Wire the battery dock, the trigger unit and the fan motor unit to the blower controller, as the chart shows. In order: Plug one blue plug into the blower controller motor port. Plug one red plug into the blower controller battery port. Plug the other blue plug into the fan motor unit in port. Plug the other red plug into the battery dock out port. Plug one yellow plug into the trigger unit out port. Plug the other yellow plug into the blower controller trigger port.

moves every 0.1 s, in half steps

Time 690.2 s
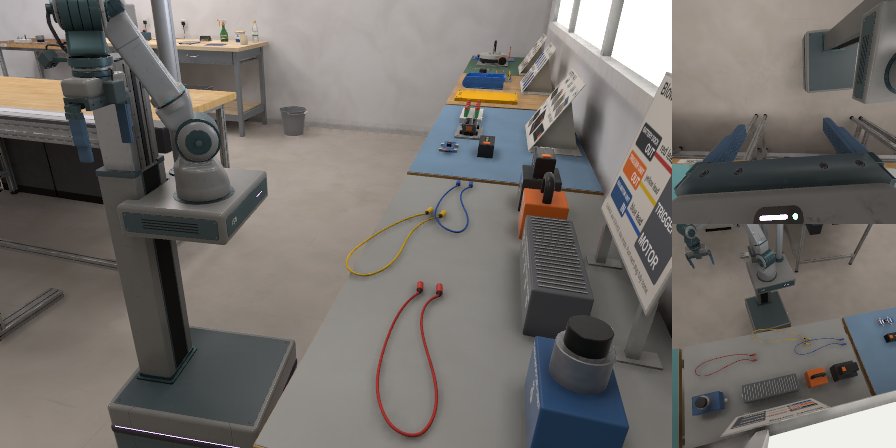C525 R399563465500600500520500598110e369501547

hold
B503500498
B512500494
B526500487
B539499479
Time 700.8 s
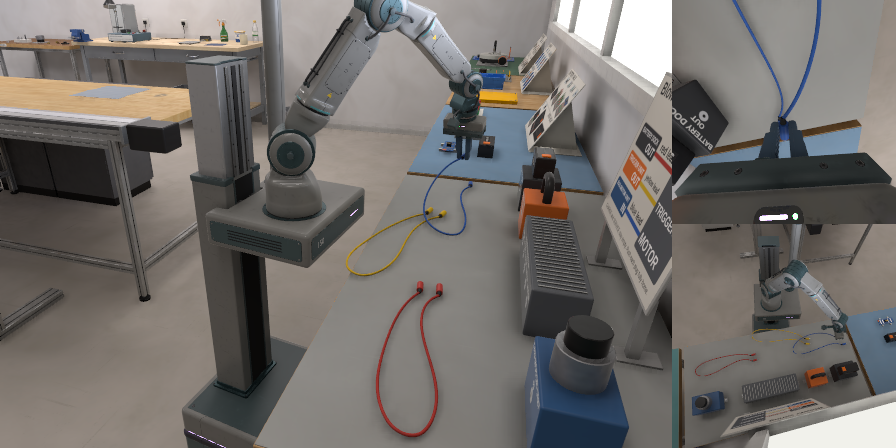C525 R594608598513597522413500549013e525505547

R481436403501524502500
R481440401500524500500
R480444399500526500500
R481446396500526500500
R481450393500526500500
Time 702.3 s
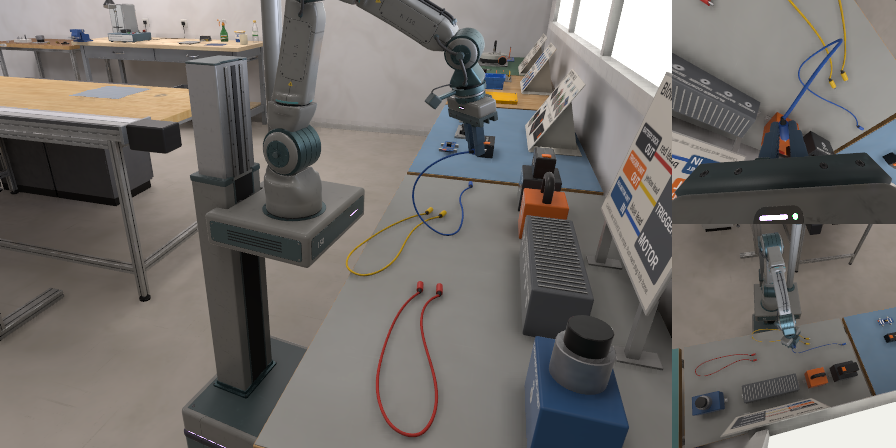C525 R580581520525596511460500592013e487491537

R478520383500526500500
R480530386497526500500
R481540391497524500500
R482548395500524500500
R482558398500526500500
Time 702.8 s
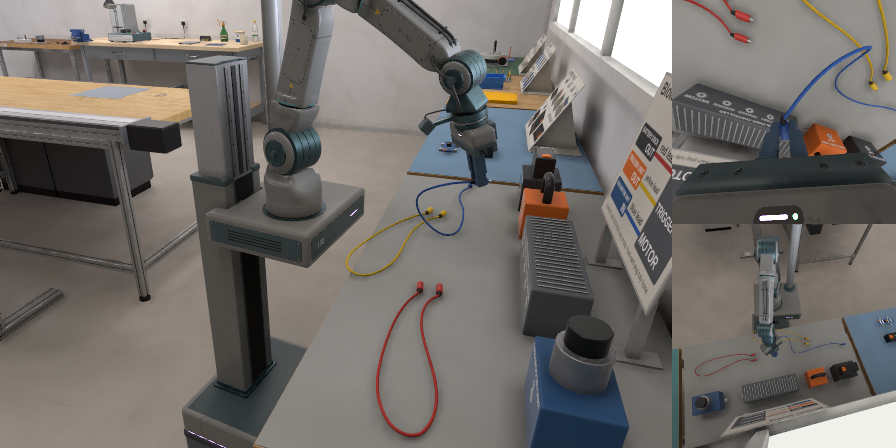C525 R575591490527596505483499599013e492492529

R483564399499526498500
R484566404499526498500
R484568404499526498500
R487570404500526500500
R488570406500526500500
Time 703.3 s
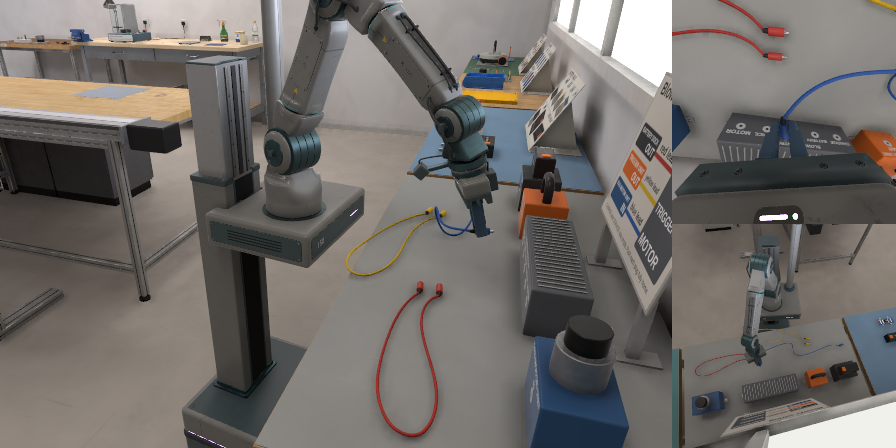C525 R571608466528596499506499600013e501498516

R492570408499526498500
R494572411497526500500
R501570419497524500500
R509566433500524500500
R515550453499520498500
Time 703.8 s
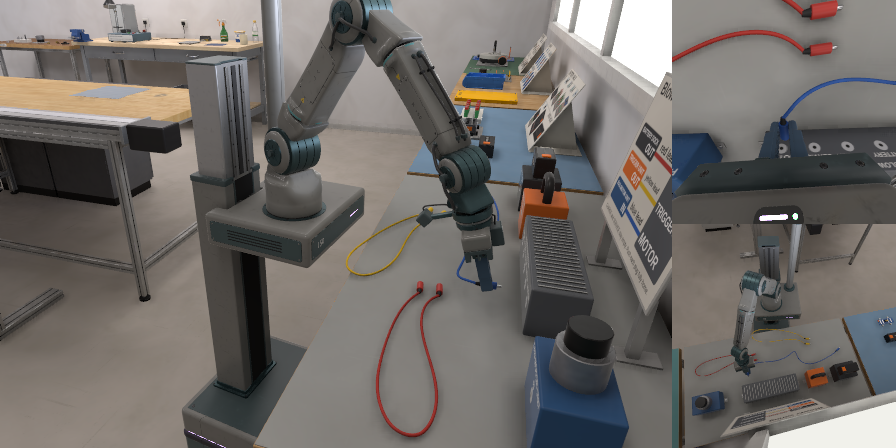C525 R572625446527596493527499596013e511509500

R518534474499514498500
R514514492
R506504501500504500500
R500498500
hold
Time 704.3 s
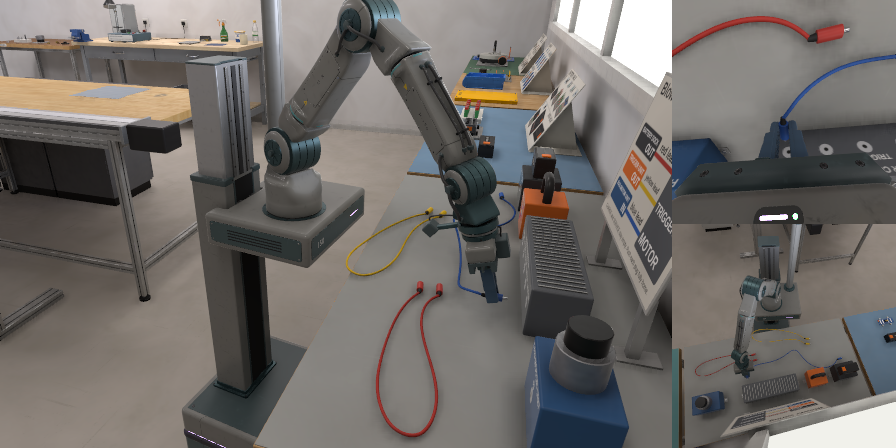C525 R574628444527596491532500595013e515512498

hold
R512500499
R523498497500498503500
R528498496
R525500496
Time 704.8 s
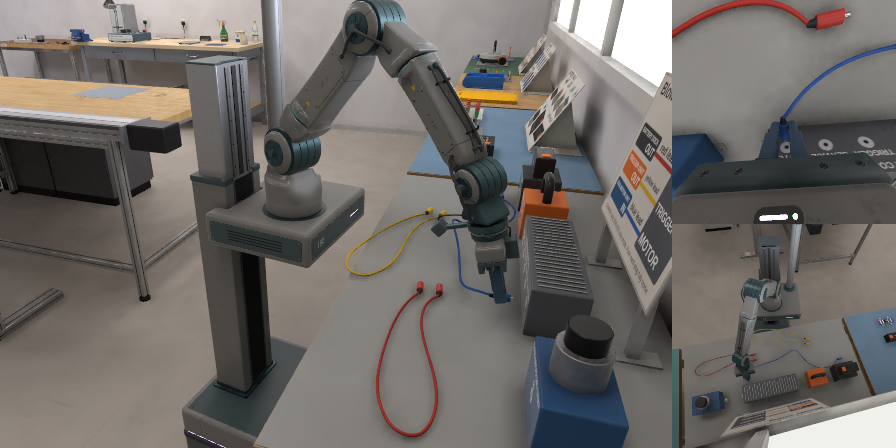C525 R578628443526596491531500595013e518513498

R519500495501500502500
R518500497
R516498495
R515498493
R515500493
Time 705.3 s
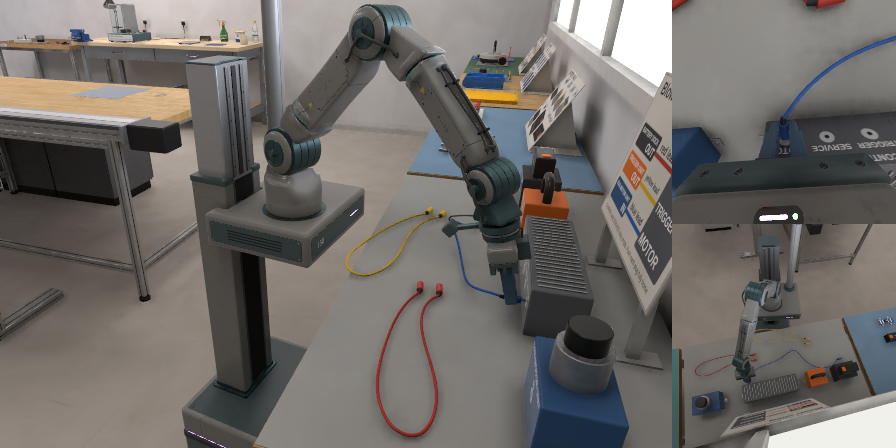C525 R582628442526596492531500595013e521516498

R515500496
R521496494
R522498493
R522498493
R522498493
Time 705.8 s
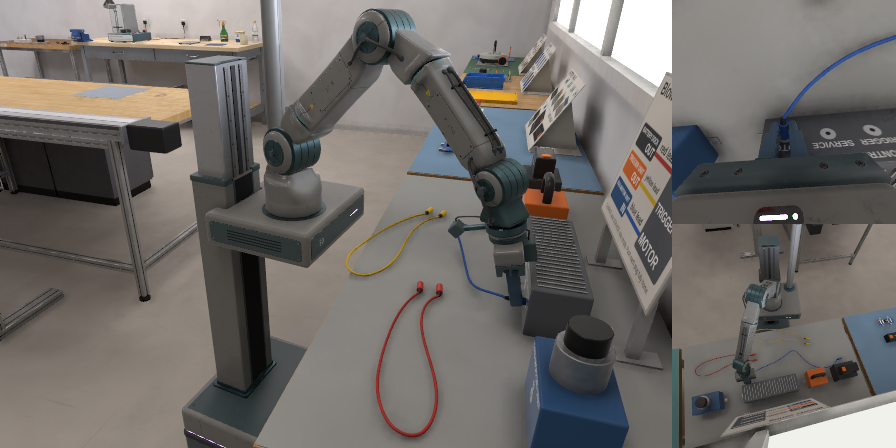C525 R584628441524597493531499595013e523518497

R515498493
hold
hold
R509498495
R503498498
R500498500
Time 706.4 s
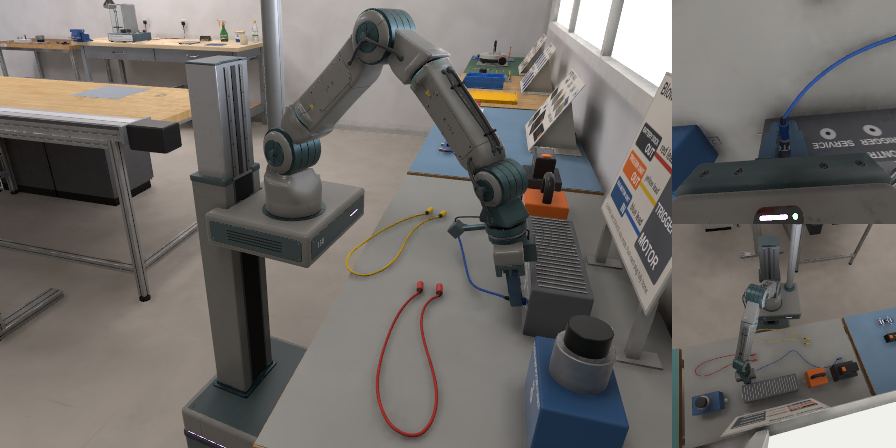C525 R584628441525597492531500595013e523517497

R497498502498500497500
R497496502
hold
R497496502
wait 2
R498498501
hold
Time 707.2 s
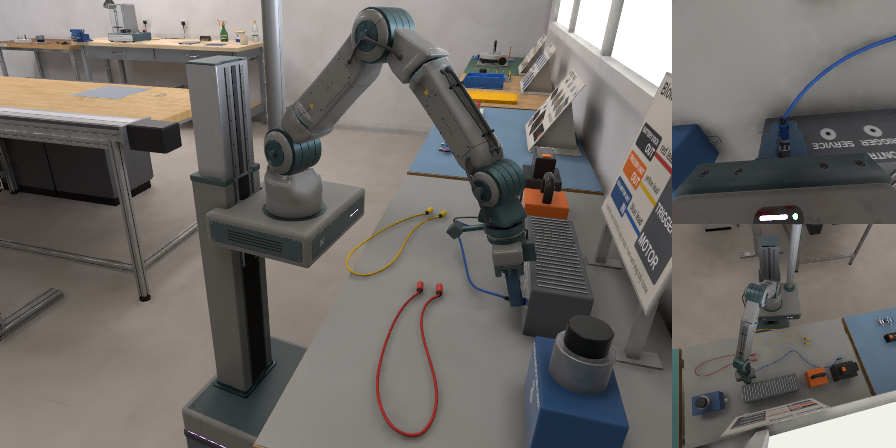C525 R584628441526596491531500595013e522517497

hold
hold
R500500500
hold
hold
hold
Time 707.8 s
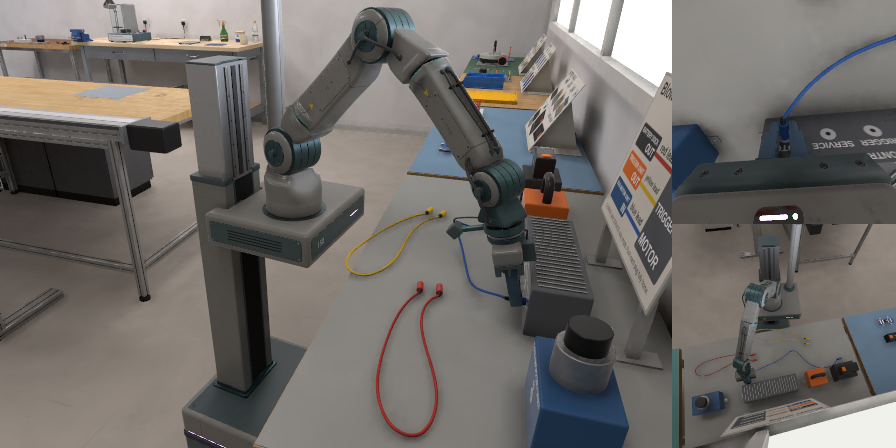C525 R584628441526596491531500595013e522517497

R500500500500500500515
hold
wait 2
R498498501
R494492502
R490486503
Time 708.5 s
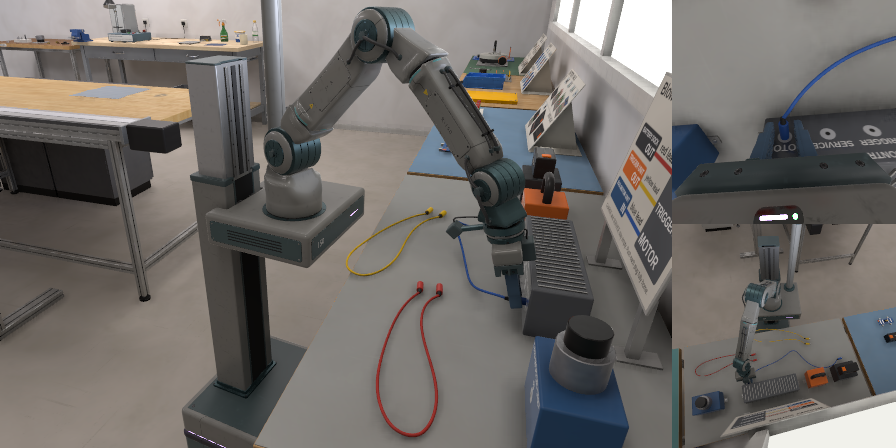C525 R584628441526596491531500595028e521516497

R486482505
R486480508500498500500
R481480512500488500500
R478484514500476500500
R475488517500464500500
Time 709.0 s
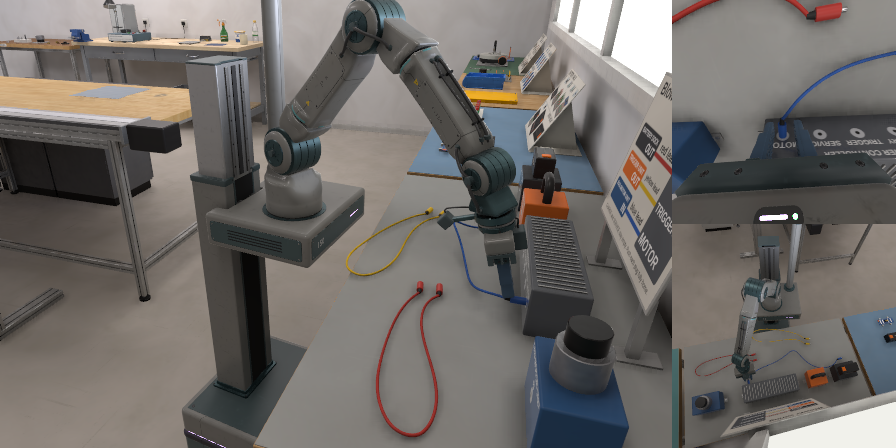C525 R579623444527596493524500597028e517512499

R476494521500460500500
R474496522500458500500
R474500522500458500500
R474502522501456502500
R476504521500456500500
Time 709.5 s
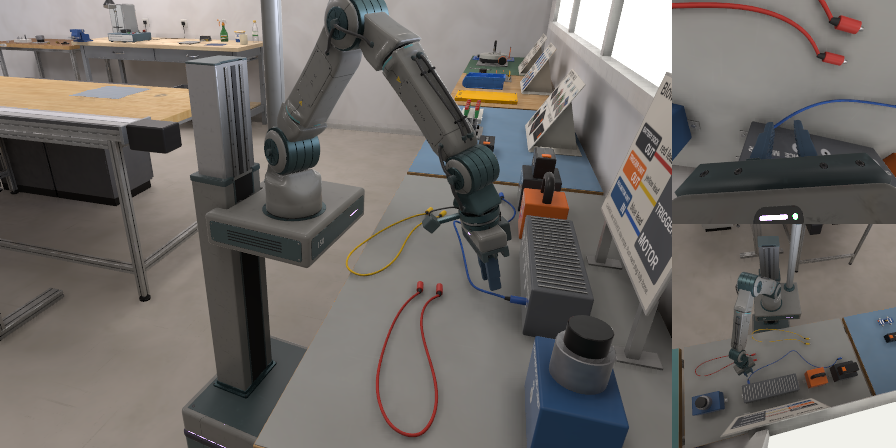C525 R574623449528596502492500600028e509510496

R476504521500458500500
R474506522500458500500
R476506521501458502500
R474508522503458500500
R473510521502458499500
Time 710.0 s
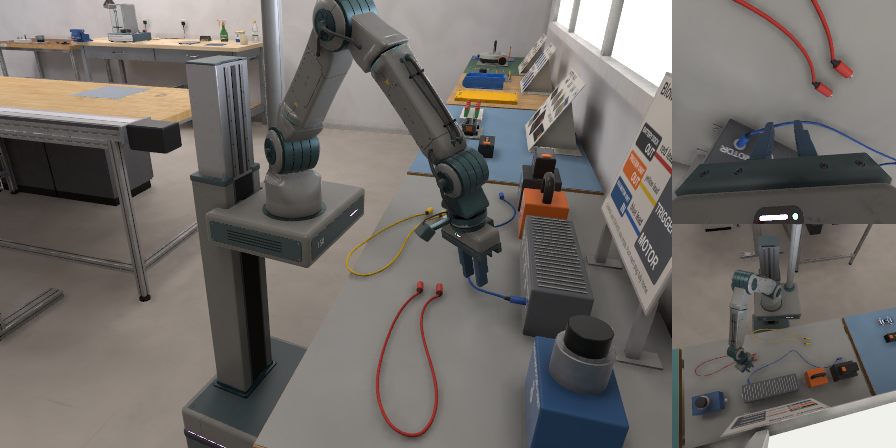C525 R567624454525596513453500588028e503510492

R473510521500458500500
R476510521500458500500
R476510521501458502500
R475512520500458500500
R473512521500458500500
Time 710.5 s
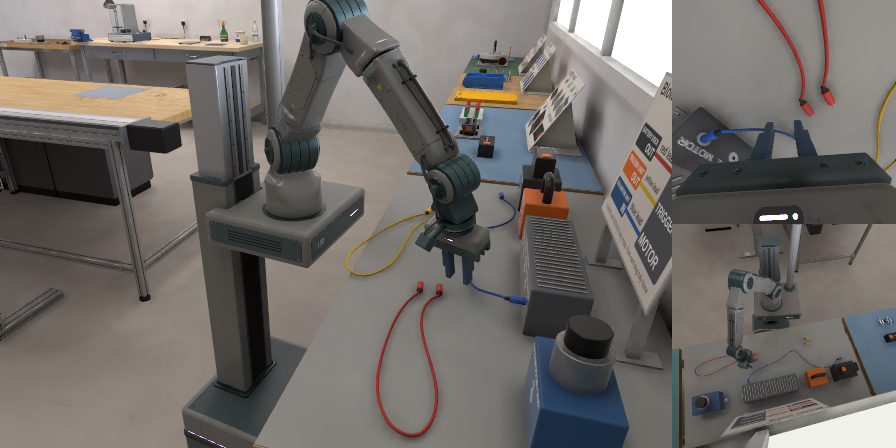C525 R561626459519596522424500565028e500511489

R473512521500458500500
R475510520501458502500
R476510518501458502500
R479508516503460500500
R484506512502468499500
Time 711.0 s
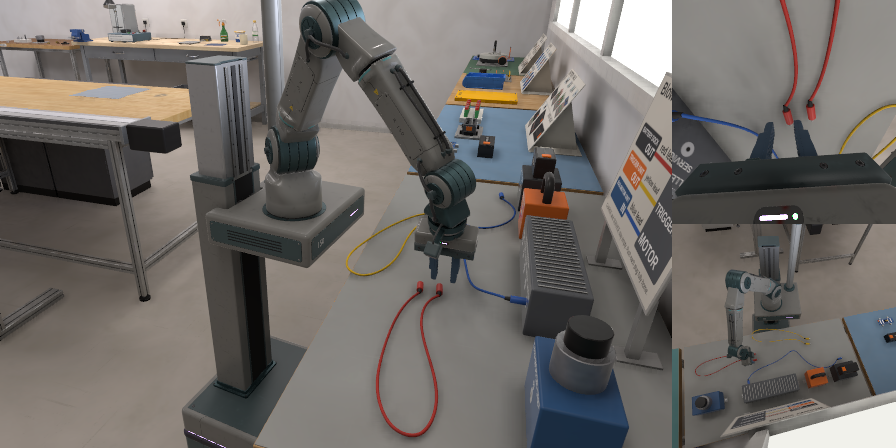C525 R555629464511596527407500537028e498512487

R490504507500476500500
hold
hold
R500500500500500500500
hold
hold
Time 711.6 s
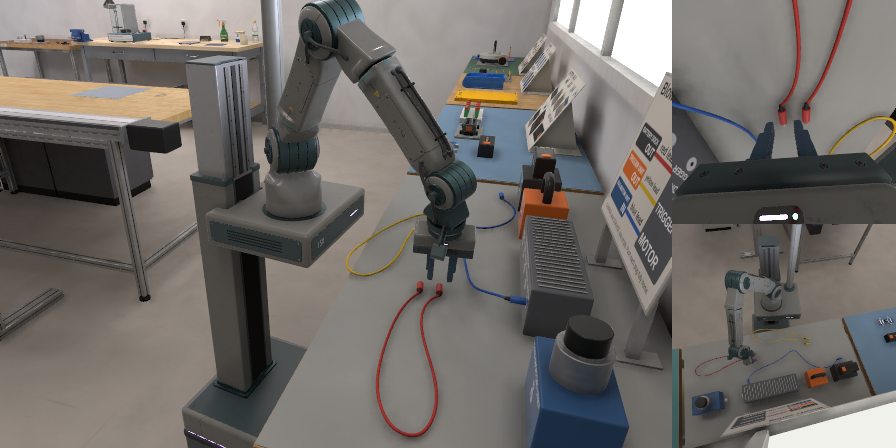C525 R553630465507596528403500523028e498512486

R501512502502498499500
R502530506503496500500
R503542508503496500500
R504542505
R502532503500498500500
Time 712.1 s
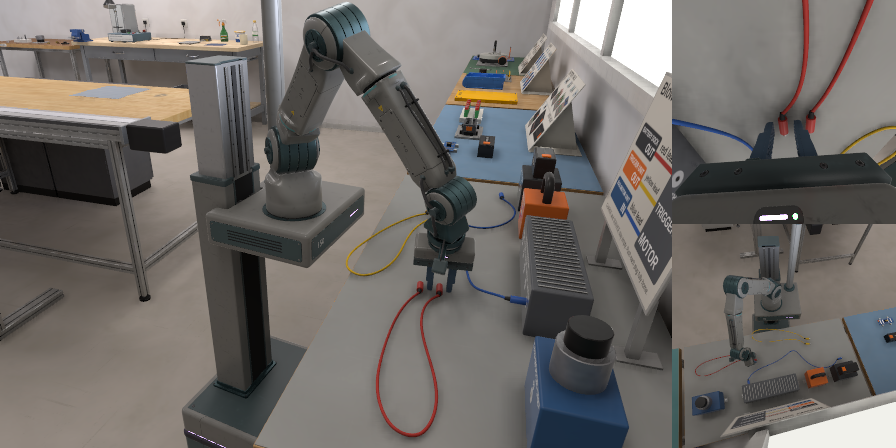C525 R554636466506595530402500521028e500516483

hold
R502506499
R500500500500500500473
hold
hold
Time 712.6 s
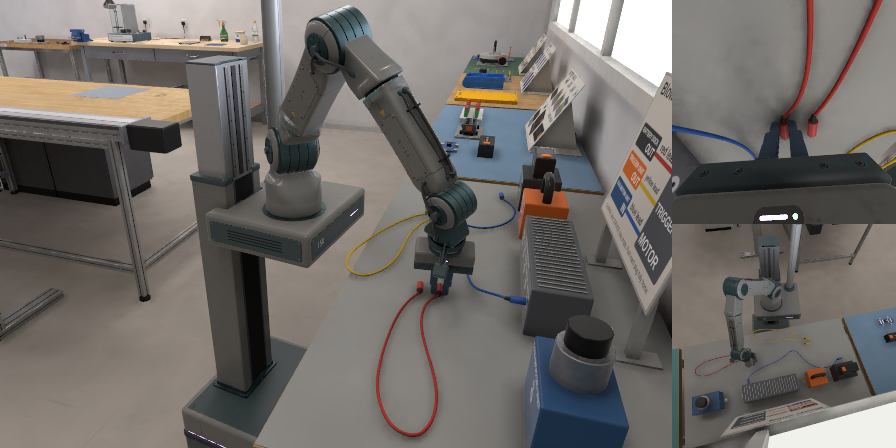C525 R554638466506595530402500520013e501517481

hold
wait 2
R500494500
R500484500500502500500
R504470502499508498500
R506462505499516498500
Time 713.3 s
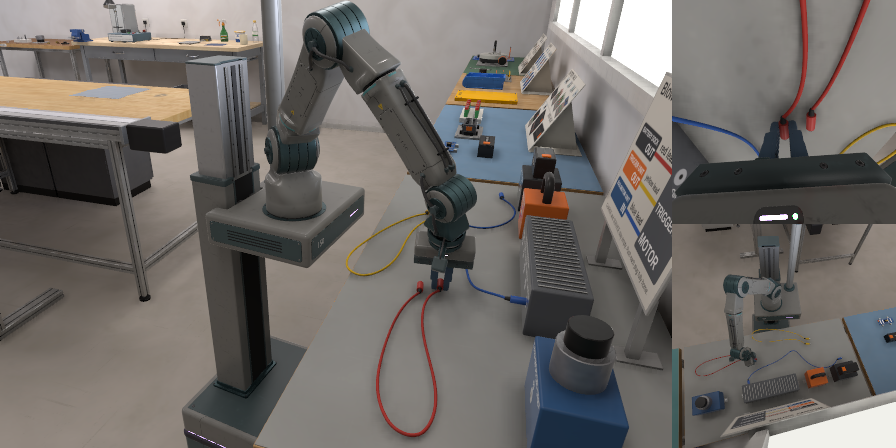C525 R554635467507595530403500524013e500516483

R510458507500526500500
R513458510500536500500
R519460515500540500500
R523464520500540500500
R528470524502540499500
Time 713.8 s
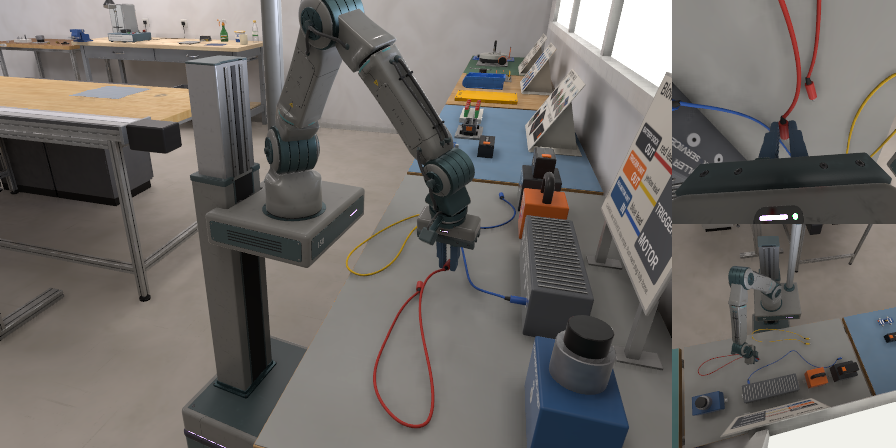C525 R559625470516595526415500552013e498508492

R531476524502540499500
R534482527500540500500
R535486529500540500500
R534490532500540500500
R535494529500540500500
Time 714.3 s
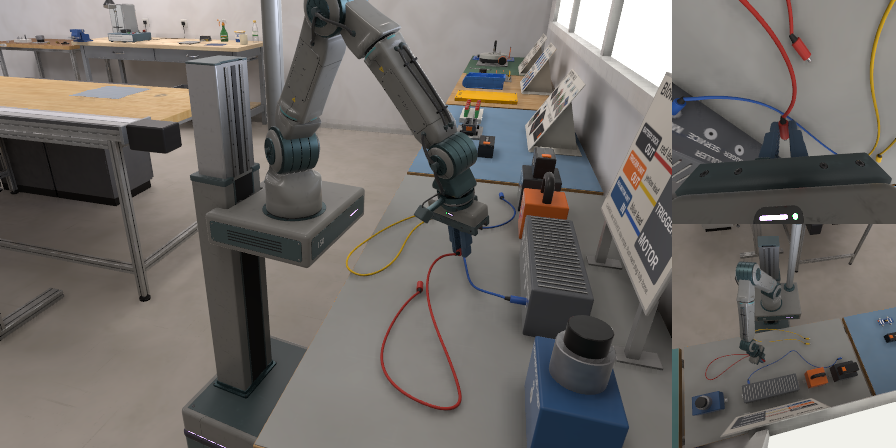C525 R566621476523595520435500576013e500504500

R535498529500542500500
R536500530500542500500
R535500529500540500500
R535502529500540500500
R536504528500540500500
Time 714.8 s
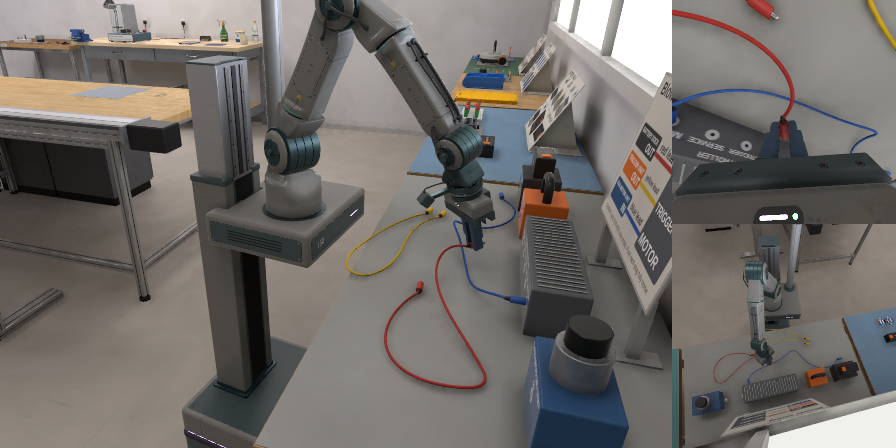C525 R575621484528595511466499594013e505502508

R536504528499540498500
R538506526500540500500
R538508523500540500500
R540512519500540500500
R538516516500540500500
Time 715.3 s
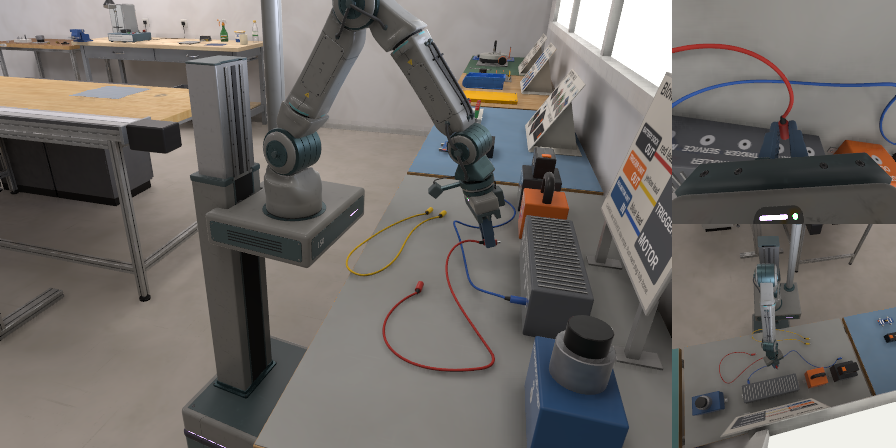C525 R585624490529596499504500600013e513502516

R535518509500540500500
R530518502500540500500
R520516497500532500500
R512512496500524500500
R505506496
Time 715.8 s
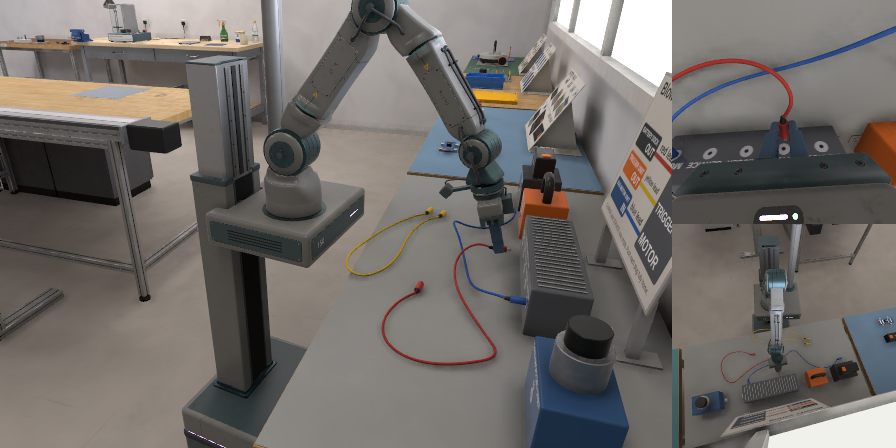C525 R591628490528596491531500595013e522506523

R502502499500506500500
R500500500
hold
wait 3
R508500497
R515500491500500503500
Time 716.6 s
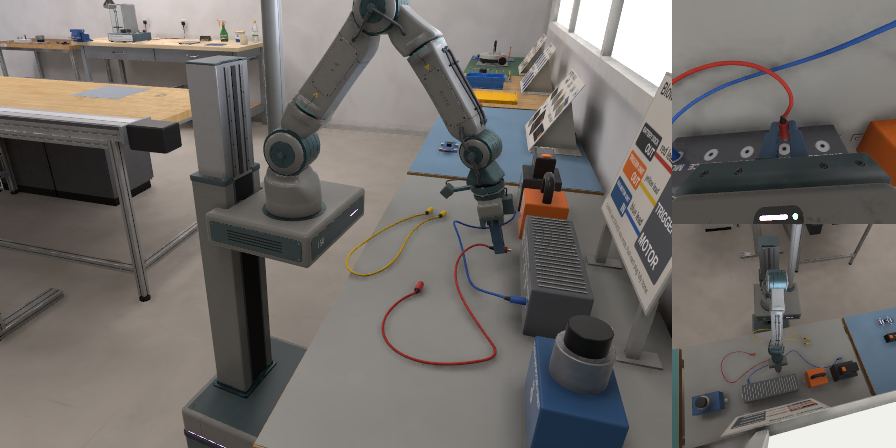C525 R591628490528596491532500595013e523506523

R519500488
R517500489
R512500493
R514500495
R514500495
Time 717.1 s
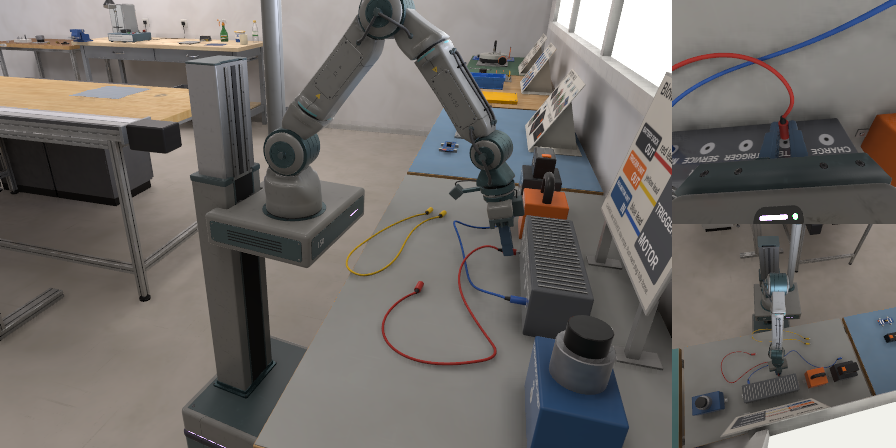C525 R595628488526596491532500595013e526508523

R514500495
R515500493
R518500494
R521500494
R522500493
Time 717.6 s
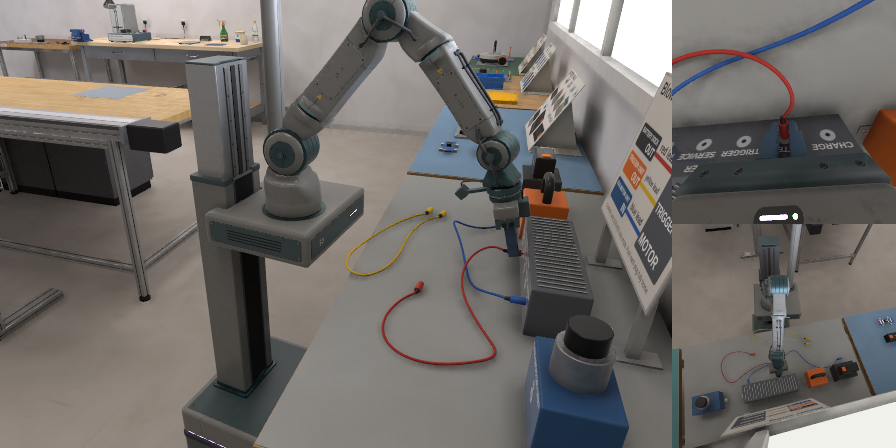C525 R597628487525596491532500595013e528510523

R524500492
R520500493
hold
hold
R512500496
